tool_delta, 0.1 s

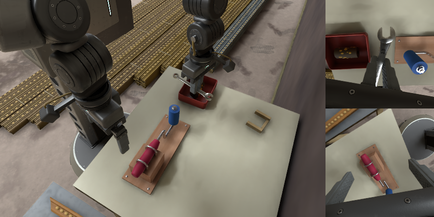R -129 448 281, 0 100 0, -72 0 70, 110. L 108 542 509, -1 100 0, -69 0 -72, 12. Base. Camera 682, 0 79 62, 100 0 0

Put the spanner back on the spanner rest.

R500500500 L547463501501501453488 B500500500
